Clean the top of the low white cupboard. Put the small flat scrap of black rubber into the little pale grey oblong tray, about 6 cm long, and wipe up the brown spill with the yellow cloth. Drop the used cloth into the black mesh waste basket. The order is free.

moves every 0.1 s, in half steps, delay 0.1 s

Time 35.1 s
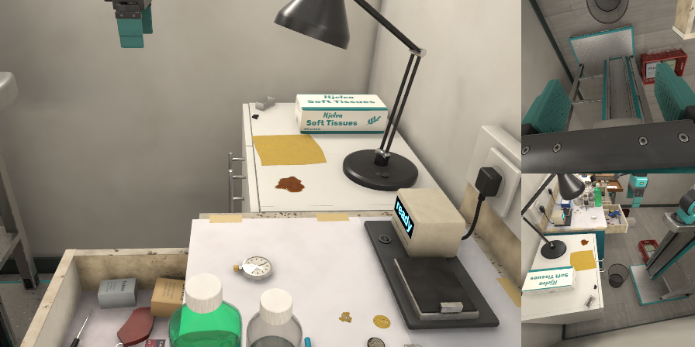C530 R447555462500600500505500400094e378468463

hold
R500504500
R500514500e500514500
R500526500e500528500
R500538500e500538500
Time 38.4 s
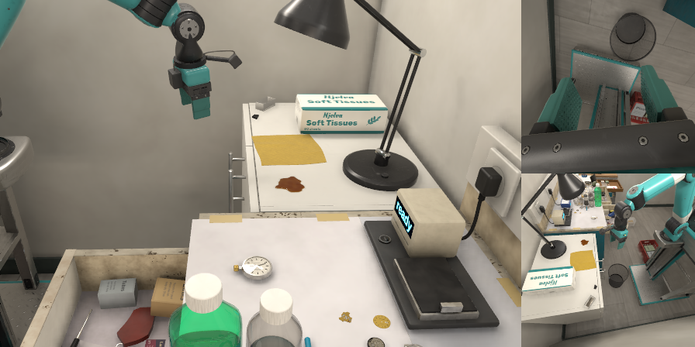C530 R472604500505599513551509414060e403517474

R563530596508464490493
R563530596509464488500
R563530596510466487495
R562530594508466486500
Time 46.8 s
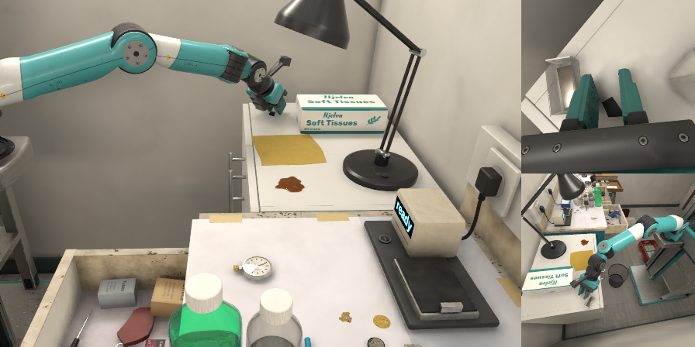C530 R519627562541573554580500440025e435568498

hold
hold
hold
hold
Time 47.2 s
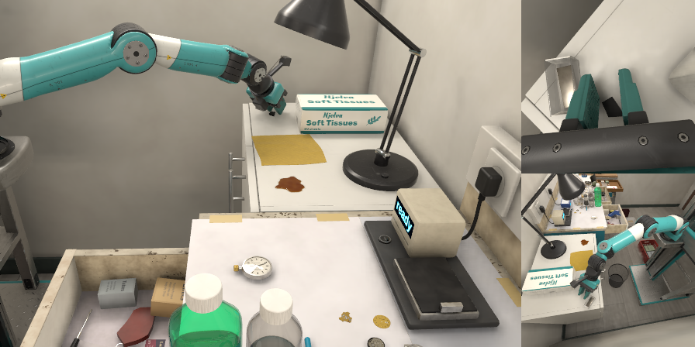C530 R519627562541573554580500440025e435568498

hold
hold
hold
hold
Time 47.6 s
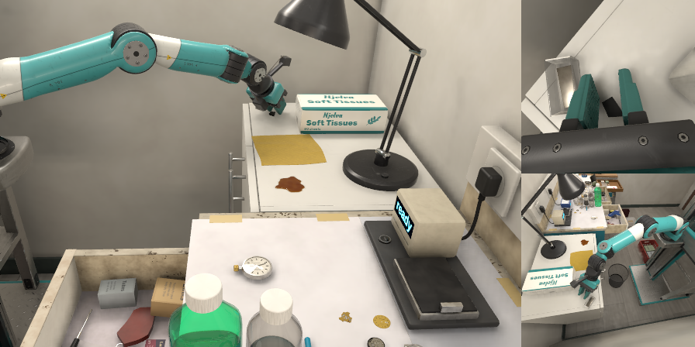C530 R519627562541573554580500440025e435568498

hold
hold
hold
hold
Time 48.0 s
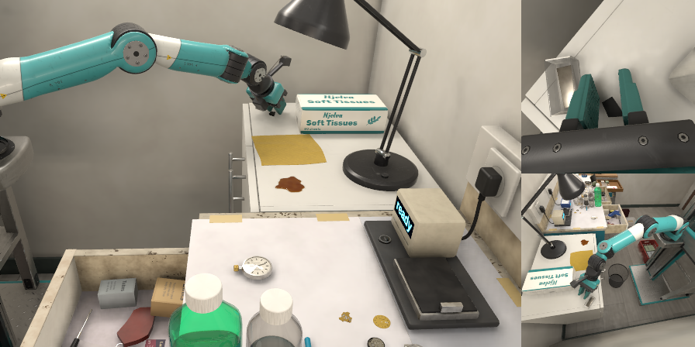C530 R519627562541573554580500440025e435568498

hold
hold
hold
hold
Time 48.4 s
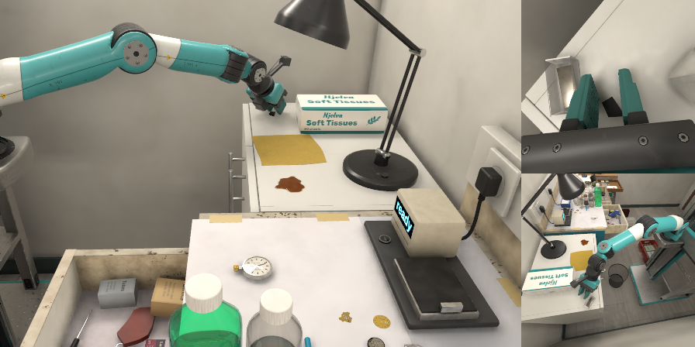C530 R519627562541573554580500440025e435568498

hold
hold
hold
hold
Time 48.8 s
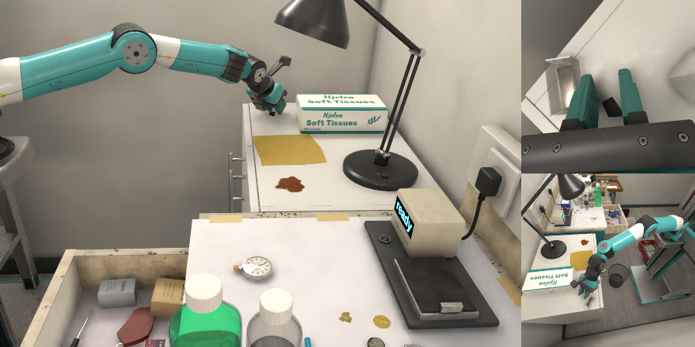C530 R519627562541573554580500440025e435568498

hold
hold
hold
hold
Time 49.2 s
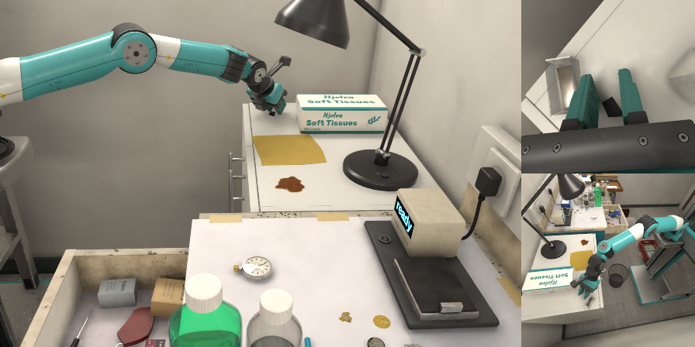C530 R519627562541573554580500440025e435568498

R490506483491502505500
R481480484491508507500
R465456512493524508497
R455444547493538508500
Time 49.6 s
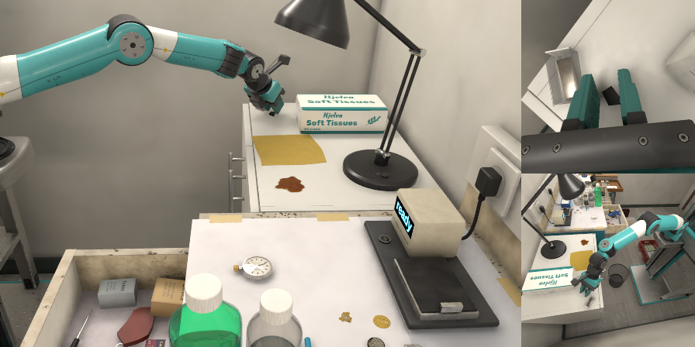C530 R515622561542577548574501433024e431560500

R456456551491538505500
R466468542494530504497
R482484523497518503500
R493494508500506500497
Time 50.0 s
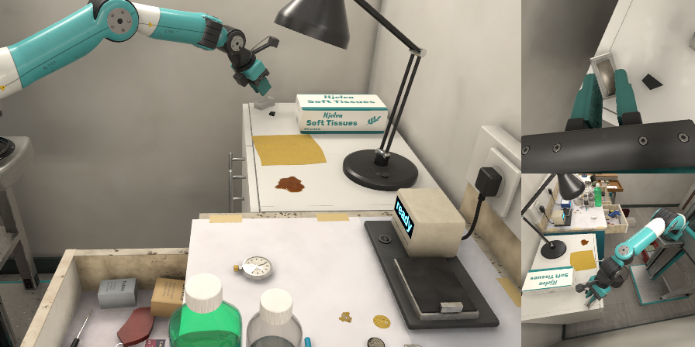C530 R508615570548580534558500418018e422554509

hold
R500500500500500500497
hold
hold
